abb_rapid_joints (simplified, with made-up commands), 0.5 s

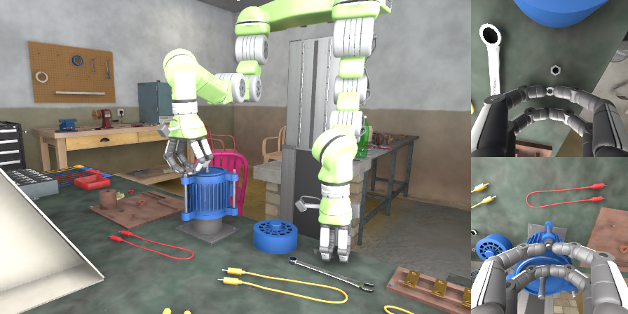R joints -21 27 49 26 129 137 -131, 579 -5 173, -9 -2 -100, 18 -98 0, 8, tips 19 -12 131, 18 11 131, -18 6 130, -18 -5 131. L joints 17 -22 59 54 31 -111 34, 431 330 0, -2 8 -100, -97 -26 0, 8, tips 18 12 131, 18 -12 131, -18 -6 130, -18 6 130. Torso joints 803. Base. Camera 1076 573 356, -75 -64 -18, -65 76 1
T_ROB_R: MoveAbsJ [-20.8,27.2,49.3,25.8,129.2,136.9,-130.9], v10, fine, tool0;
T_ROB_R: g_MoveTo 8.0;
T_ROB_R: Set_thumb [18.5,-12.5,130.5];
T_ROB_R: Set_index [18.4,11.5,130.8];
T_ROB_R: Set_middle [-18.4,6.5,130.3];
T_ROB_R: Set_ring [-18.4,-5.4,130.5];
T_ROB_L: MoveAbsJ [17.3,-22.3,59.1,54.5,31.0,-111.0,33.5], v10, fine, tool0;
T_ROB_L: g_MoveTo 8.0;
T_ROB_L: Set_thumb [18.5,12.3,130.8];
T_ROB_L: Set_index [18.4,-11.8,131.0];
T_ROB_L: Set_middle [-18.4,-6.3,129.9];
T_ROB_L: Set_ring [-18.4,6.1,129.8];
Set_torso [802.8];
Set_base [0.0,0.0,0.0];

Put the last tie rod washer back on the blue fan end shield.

T_ROB_R: MoveAbsJ [-20.3,28.6,36.9,42.6,131.1,140.2,-67.5], v150, fine, tool0;
T_ROB_R: g_MoveTo 0.0;
T_ROB_R: Set_thumb [18.5,-4.8,126.9];
T_ROB_R: Set_index [18.4,-0.1,124.6];
T_ROB_R: Set_middle [-18.4,-2.0,124.5];
T_ROB_R: Set_ring [-18.4,3.3,125.1];
T_ROB_L: MoveAbsJ [17.3,-22.2,59.1,54.4,30.9,-110.9,33.6], v10, fine, tool0;
T_ROB_L: g_MoveTo 0.0;
T_ROB_L: Set_thumb [18.5,8.3,128.4];
T_ROB_L: Set_index [18.4,-5.3,128.3];
T_ROB_L: Set_middle [-18.4,-3.1,128.3];
T_ROB_L: Set_ring [-18.4,3.0,128.2];
Set_base [0.2,0.1,0.0];
